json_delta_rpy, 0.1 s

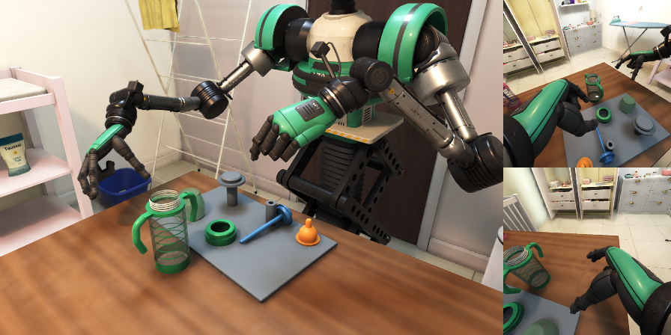R 663 -110 113, 0 64 -77, 100 1 1, 96, tips 15 -12 123, 23 106 124, 6 106 125, -10 40 67, -21 39 59. L 481 152 206, 8 -53 -85, -99 7 -13, 25, tips 15 -19 125, 15 -75 126, 6 -43 74, -10 -41 66, -22 -39 59. Base. Camera 920 577 461, -62 -66 -42, -73 69 -1

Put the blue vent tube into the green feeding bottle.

{"left": {"position": {"x": -4.9, "y": 0.2, "z": -4.9}, "rotation": {"roll": 1.2, "pitch": -2.3, "yaw": -2.5}, "grip": 0.28}}
